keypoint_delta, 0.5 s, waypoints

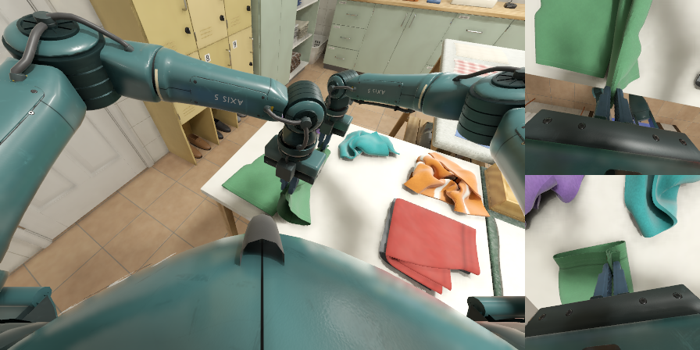R 207 452 491, -1 100 0, 85 0 -53, 6. L 62 374 261, 0 100 -1, 85 0 -53, 9. Base. Head 0 52. Camera 1332, 0 78 62, 100 0 0

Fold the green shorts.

R500500500504501499497501503 L500500500496500503504500498 B525540499
